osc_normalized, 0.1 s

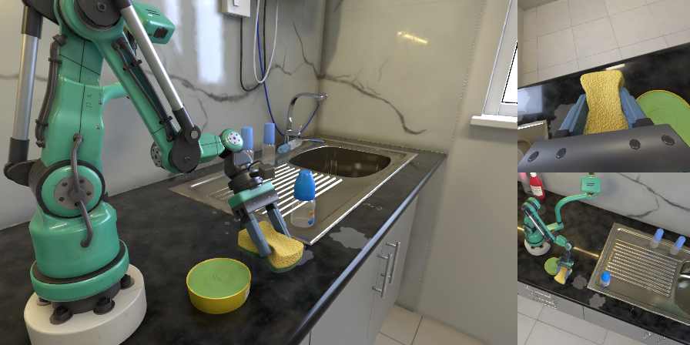R 268 58 74, 39 -45 -80, -76 -65 0, 41. Camera 185 -375 342, 12 94 -32, 99 -12 2

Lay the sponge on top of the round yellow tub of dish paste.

[-0.075, -0.030, 0.018, 0.006, 0.008, -0.119, -0.02]
